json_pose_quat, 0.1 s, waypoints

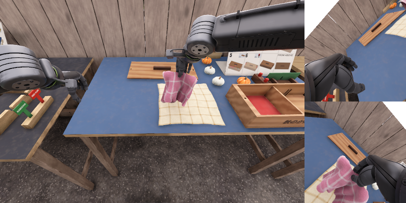R 557 -106 197, 0 0 -100, 100 3 0, 0, tips 12 38 102, 17 49 105, 3 50 105, -11 45 102, -23 46 92. L 464 254 182, 9 0 -100, -100 -1 -9, 46, tips 12 -10 104, 18 -68 106, 3 -68 105, -11 -69 102, -23 -70 92. Base. Head 0 46. Camera 134 3 482, 69 0 -72, 0 -100 0
{"right": {"position": [0.557, -0.106, 0.197], "rotation": [0.001, 0.697, 0.717, 0.002], "gripper": 0.000, "thumb": [0.012, 0.038, 0.102], "index": [0.017, 0.049, 0.105], "middle": [0.003, 0.050, 0.105], "ring": [-0.011, 0.045, 0.102], "little": [-0.023, 0.046, 0.092]}, "left": {"position": [0.464, 0.254, 0.182], "rotation": [0.032, -0.710, 0.703, -0.031], "gripper": 0.046, "thumb": [0.012, -0.010, 0.104], "index": [0.018, -0.068, 0.106], "middle": [0.003, -0.068, 0.105], "ring": [-0.011, -0.069, 0.102], "little": [-0.023, -0.070, 0.092]}, "base": [0.000, 0.000, 0.000], "head": [0.000, 0.800]}

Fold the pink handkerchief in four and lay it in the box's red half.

{"right": {"position": [0.556, -0.106, 0.197], "rotation": [0.001, 0.695, 0.719, 0.003], "thumb": [0.015, 0.049, 0.097], "index": [0.017, 0.040, 0.101], "middle": [0.004, 0.047, 0.103], "little": [-0.023, 0.047, 0.092]}, "left": {"position": [0.464, 0.255, 0.181], "rotation": [0.034, -0.711, 0.702, -0.032], "ring": [-0.011, -0.068, 0.102], "little": [-0.024, -0.070, 0.092]}, "base": [0.000, -0.029, 0.000], "head": [-0.014, 0.804]}
